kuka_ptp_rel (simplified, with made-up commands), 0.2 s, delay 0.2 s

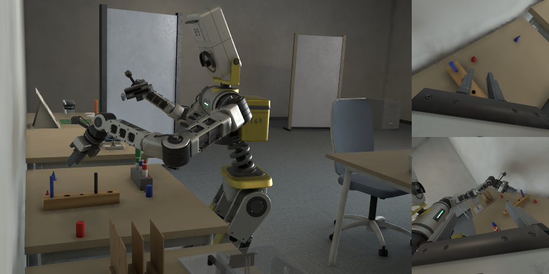R joints 18 61 9 105 -34 80 -37, 373 -251 363, 8 99 -7, 94 -10 -32, 110. L joints 63 37 -59 89 -117 61 8, 603 123 154, 53 -40 -75, -60 -80 0, 30. Torso joints 401. Base. Camera 447 1745 547, -19 -97 -18, -98 18 4

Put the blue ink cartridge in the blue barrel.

L: PTP_REL {A1 0.58, A2 -1.90, A3 0.17, A4 -6.52, A5 0.01, A6 -1.94, A7 -2.41}
